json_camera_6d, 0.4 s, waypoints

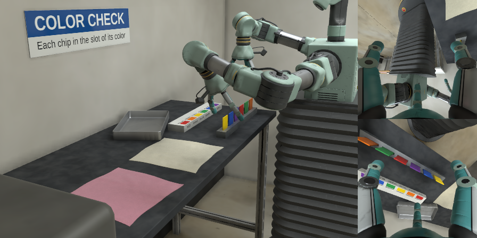R 274 -170 1641, 3 96 28, -48 26 -84, 142, tips 0 -82 147, 71 41 147, -71 41 147. L 188 -48 1302, 57 66 50, -77 22 59, 142, tips 0 82 147, 71 -41 147, -71 -41 147. Base. Camera 522, -2 -96 -28
{"right": {"position": [0.274, -0.170, 1.641], "rotation": [0.879, 0.114, -0.462, -0.476, 0.262, -0.840], "gripper": 0.142, "thumb": [0.000, -0.082, 0.147], "index": [0.071, 0.041, 0.147], "middle": [-0.071, 0.041, 0.147]}, "left": {"position": [0.188, -0.048, 1.302], "rotation": [-0.283, 0.720, -0.634, -0.774, 0.219, 0.594], "gripper": 0.142, "thumb": [0.000, 0.082, 0.147], "index": [0.071, -0.041, 0.147], "middle": [-0.071, -0.041, 0.147]}, "base": [0.000, 0.000, 0.000]}

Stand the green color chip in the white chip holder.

{"right": {"position": [0.275, -0.170, 1.641], "rotation": [0.879, 0.114, -0.462, -0.476, 0.262, -0.840], "gripper": 0.142, "thumb": [0.000, -0.082, 0.147], "index": [0.071, 0.041, 0.147], "middle": [-0.071, 0.041, 0.147]}, "left": {"position": [0.115, -0.067, 1.405], "rotation": [-0.474, 0.342, -0.812, -0.870, -0.040, 0.491], "gripper": 0.142, "thumb": [0.000, 0.082, 0.147], "index": [0.071, -0.041, 0.147], "middle": [-0.071, -0.041, 0.147]}, "base": [0.000, 0.000, 0.000]}
